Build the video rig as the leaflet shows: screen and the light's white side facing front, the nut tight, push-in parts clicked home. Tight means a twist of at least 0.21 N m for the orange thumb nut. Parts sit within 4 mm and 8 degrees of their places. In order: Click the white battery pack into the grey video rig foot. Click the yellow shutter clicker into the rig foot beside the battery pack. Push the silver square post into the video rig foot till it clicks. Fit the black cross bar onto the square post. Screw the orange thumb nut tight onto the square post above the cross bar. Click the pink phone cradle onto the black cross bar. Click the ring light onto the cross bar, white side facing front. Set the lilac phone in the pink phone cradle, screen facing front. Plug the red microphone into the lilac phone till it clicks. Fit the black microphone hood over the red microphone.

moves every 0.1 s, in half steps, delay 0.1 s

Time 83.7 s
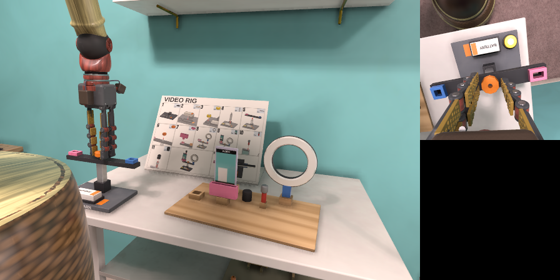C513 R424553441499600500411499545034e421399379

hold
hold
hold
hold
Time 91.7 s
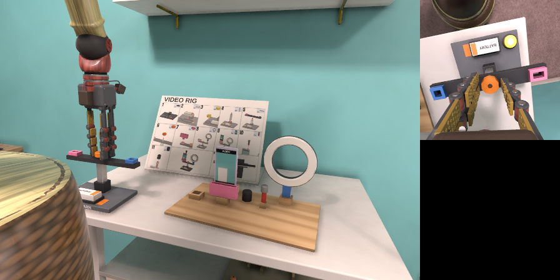C513 R424553441500600500411500546030e421399379

hold
hold
hold
hold
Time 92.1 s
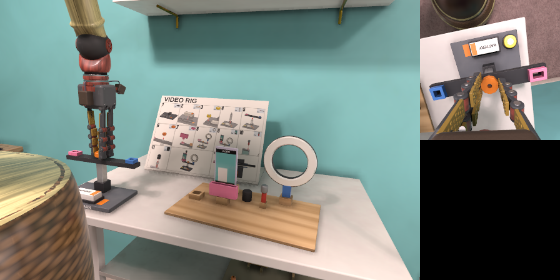C513 R424553441500600500411500546029e421399379

R503498499500528500500
R503498499500570500500
R503498499499604502500
R503498499499616502500
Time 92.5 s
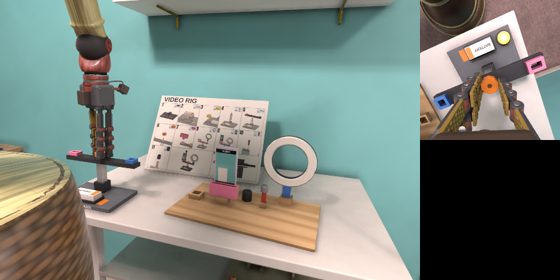C513 R424553441500600500436500577029e421399379

R503498499499618502500
R503498497500616500500
R501498496500616500500
R501498496500616500500
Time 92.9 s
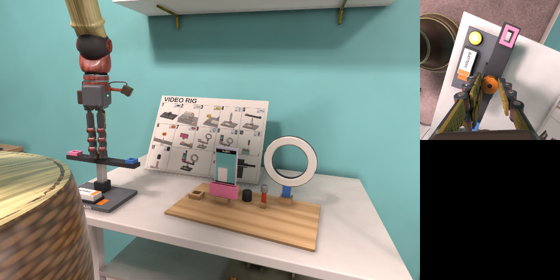C513 R424554441500600500512500599029e421399379

R501498496499618502500
R501498496499616502500
R501498496499616502500
R501498498499616502500
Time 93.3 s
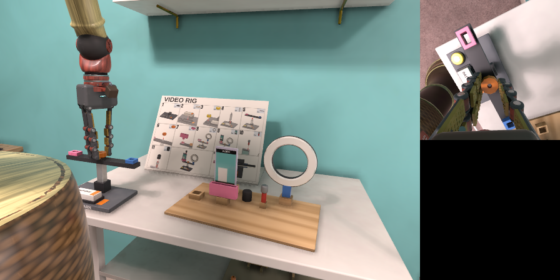C513 R424554441500600500585500552029e421399379

R501498498499618502500
R501498498501616503500
R501498498501616503500
R501498498501616503500
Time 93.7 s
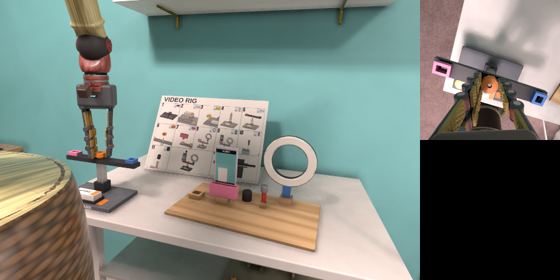C513 R424554441500600500597500474029e421399379

R501498498501616503500
R501498498501616503500
R501498498501616503500
R501498498501618503500
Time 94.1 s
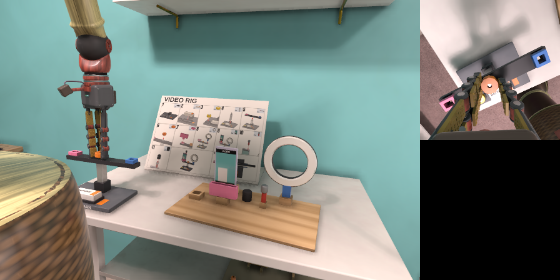C513 R424554441500600499557499418029e421399379

R501498498501618503500
R501498498501616503500
R501498498502616501500
R501498498502616501500
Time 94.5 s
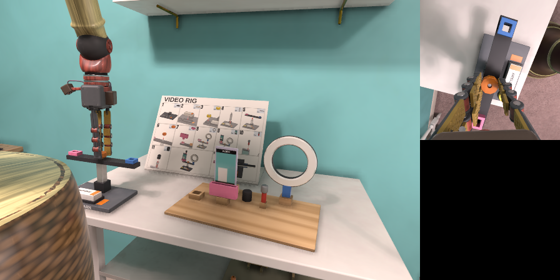C513 R424554441500600499480499402029e421400379

R503498499502616501500
R503498499502616501500
R503498499502616501500
R503498499502616501500
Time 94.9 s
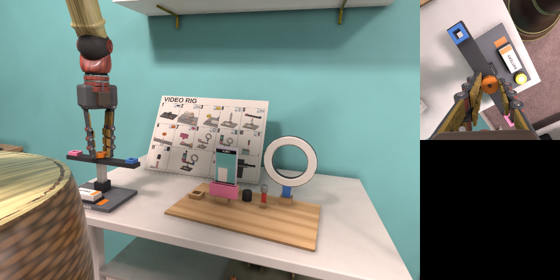C513 R424554441499600499415499447029e421400379

R503498499502588501500
R503498499501544498500
R503498499501512498500
hold
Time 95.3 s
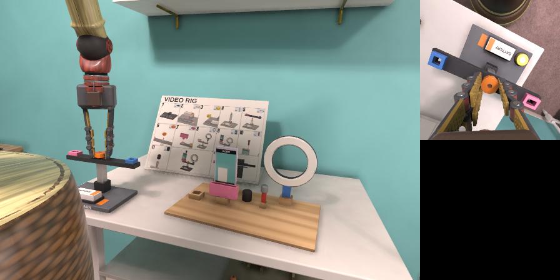C513 R424554441499600499401499484029e421399379

hold
R503498499502498501513
hold
hold
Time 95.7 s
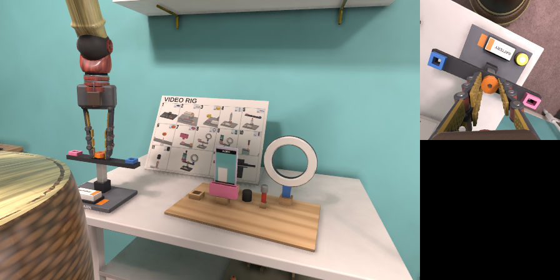C513 R424554441499600500401499485029e422399379

hold
hold
hold
R501496496501490498500
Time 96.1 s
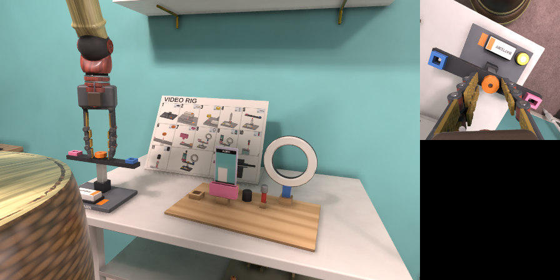C513 R424554441499600500401499484042e422399379

R501496496501454498500
R501496498500414500500
R501498498500392500500
R501498498500388500500
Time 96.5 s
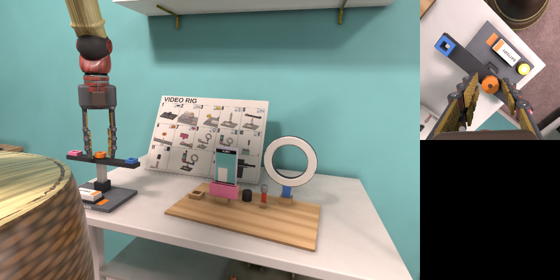C513 R424554441499600500420500440042e421399379

R501498496501388498500
R501496498500390500500
R501496496500390500500
R503496499500390500500
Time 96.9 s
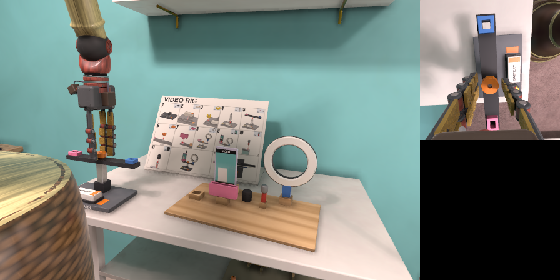C513 R424554441500600500494500400042e421400379

R503496497501388498500
R501496498500388500500
R501496498500388500500
R501498498500390500500
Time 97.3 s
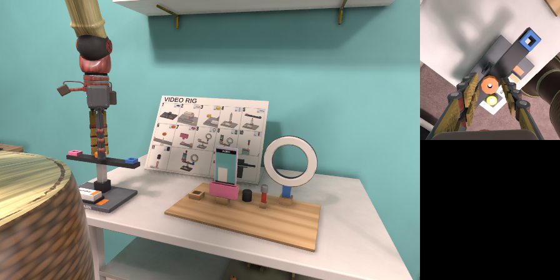C513 R424554441500600500566500425042e421400379

R503498497500390500500
R501498496500388500500
R501496498503388499500
R501496498503388499500
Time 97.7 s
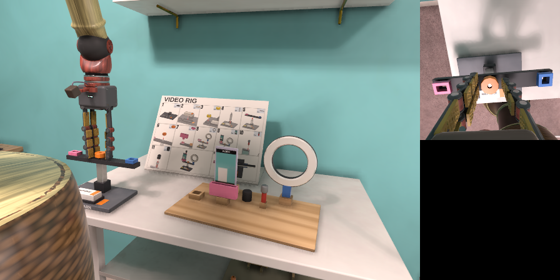C513 R424554441500600500600500492042e421400379

R501496498500390500500
R503496499500390500500
R503498499500390500500
R501496496501388498500
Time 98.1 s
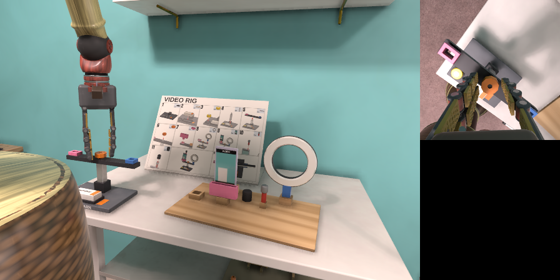C513 R424554441499600500577501564042e422400379

R501496496501388498500
R501496498501388498500
R501498498500390500500
R501498498500390500500
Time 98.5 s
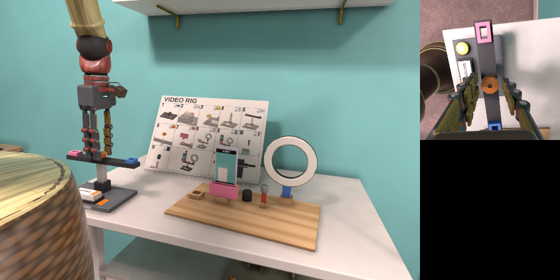C513 R424554441500600499510501599042e421400379

R501496498500388500500
R501496496502398501500
R501496496502436501500
hold
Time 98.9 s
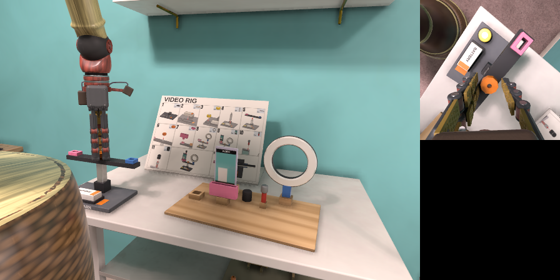C513 R424554441499600500456500590042e421400379

R503496499500496500500
R503498499500500500475
hold
hold
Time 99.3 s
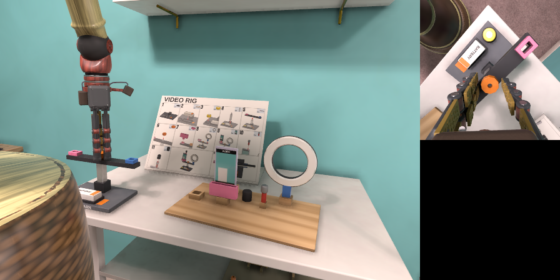C513 R424554441499600500454500589042e422400379

R501496498
hold
hold
hold
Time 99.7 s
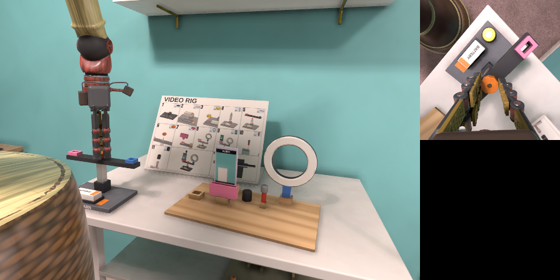C513 R424554441499600500454500589029e421400379

hold
R501496496500510500500
R501496496500546500500
R501496496500584500500
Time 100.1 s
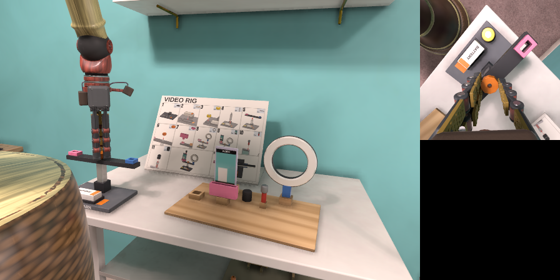C513 R424554441499600500465500594029e421400379

R501496496500606500500
R501496498499610502500
R501496498499610502500
R501496498499608502500
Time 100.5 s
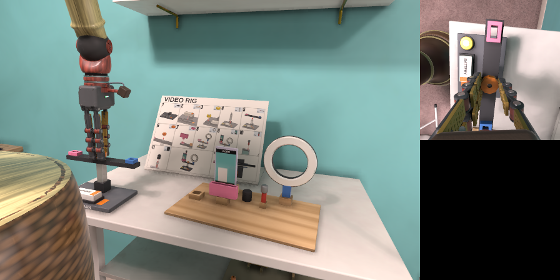C513 R424554441500600500538500593029e421400379

R501496498499608502500
R501496498499610502500
R501496498501610503500
R501496498501610503500
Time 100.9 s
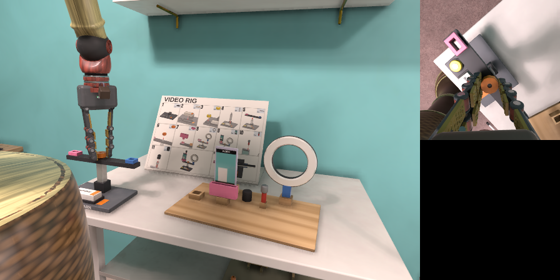C513 R424554440500600500594500533029e421400379

R500496500501610503500
R500496500499610502500
R500496500501610503500
R500496500501610503500
